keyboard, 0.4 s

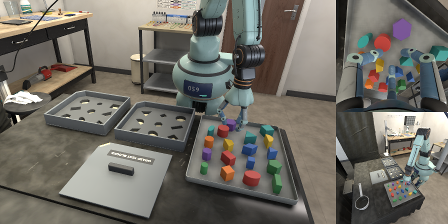R 256 451 690, 0 100 -1, 96 0 -29, 46, tips 0 -31 146, 27 15 146, -27 15 146. Base. Camera 1280, 1 51 86, 100 -3 0

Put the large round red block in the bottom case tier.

> a6 r1 w6 e11
